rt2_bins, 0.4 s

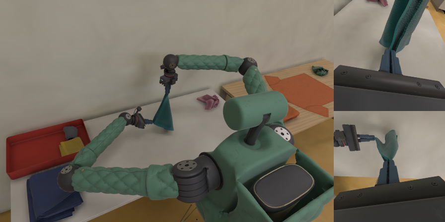R 709 -9 1187, 0 0 -100, 26 -96 0, 3. L 734 85 935, 0 -89 -45, -100 -1 0, 2. Base. Camera -257 600 1990, 64 -41 -65, -48 -88 9

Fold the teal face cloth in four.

0 128 128 128 128 128 128 245 126 128 128 128 128 128 255 128 128 128
